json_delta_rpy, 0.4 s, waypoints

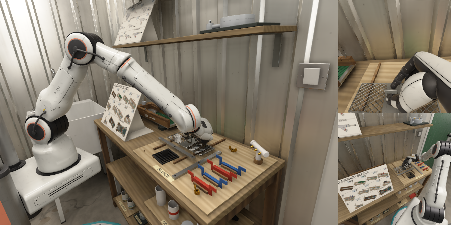R 516 -382 61, 29 61 -74, 88 -47 -5, 4, tips 22 48 177, 22 85 179, 9 62 105, -14 57 94, -30 55 85. Base. Camera -213 -814 483, 75 57 -33, 58 -81 -7

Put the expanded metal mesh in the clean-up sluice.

{"arm": {"position": {"x": 2.1, "y": 4.0, "z": -2.0}, "rotation": {"roll": 0.0, "pitch": -0.1, "yaw": -0.2}, "thumb": {"thumb_x": 0.0, "thumb_y": -0.2, "thumb_z": -0.1}, "index": {"index_x": -0.8, "index_y": -0.4, "index_z": -1.0}, "middle": {"middle_x": -0.8, "middle_y": 0.0, "middle_z": 0.0}, "ring": {"ring_x": -0.1, "ring_y": 0.1, "ring_z": -1.0}, "little": {"little_x": 0.4, "little_y": 0.0, "little_z": 0.1}}, "base": {"forward": 0.4, "left": 0.8, "turn_left": 0.0}}
